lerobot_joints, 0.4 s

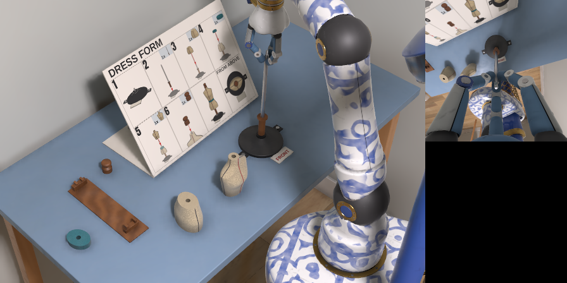R joints 21 13 -29 88 6 81 111, 362 -303 282, 0 0 -100, -95 -32 0, 4, tips 0 -10 146, 9 5 146, -8 5 146. Torso joints 469. Base. Camera 7 972 1288, 26 -67 -70, -93 -36 0
{"j1.pos": 21.3, "j2.pos": 13.0, "j3.pos": -29.0, "j4.pos": 88.1, "j5.pos": 6.4, "j6.pos": 80.8, "j7.pos": 110.9, "grip.pos": 3, "thumb_x.pos": 0.0, "thumb_y.pos": -10.2, "thumb_z.pos": 146.2, "index_x.pos": 9.3, "index_y.pos": 4.9, "index_z.pos": 146.3, "middle_x.pos": -8.0, "middle_y.pos": 5.4, "middle_z.pos": 146.3, "t1.pos": 469.1, "forward.pos": 0.0, "left.pos": 0.0, "turn_left.pos": 0.0}

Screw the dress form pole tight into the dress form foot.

{"j1.pos": 18.6, "j2.pos": 13.4, "j3.pos": -32.3, "j4.pos": 87.7, "j5.pos": 7.2, "j6.pos": 81.2, "j7.pos": 161.3, "grip.pos": 0, "thumb_x.pos": 0.0, "thumb_y.pos": 1.2, "thumb_z.pos": 139.7, "index_x.pos": -6.1, "index_y.pos": -2.0, "index_z.pos": 136.3, "middle_x.pos": 4.1, "middle_y.pos": -7.3, "middle_z.pos": 136.4, "t1.pos": 468.3, "forward.pos": -0.2, "left.pos": 0.0, "turn_left.pos": 0.0}
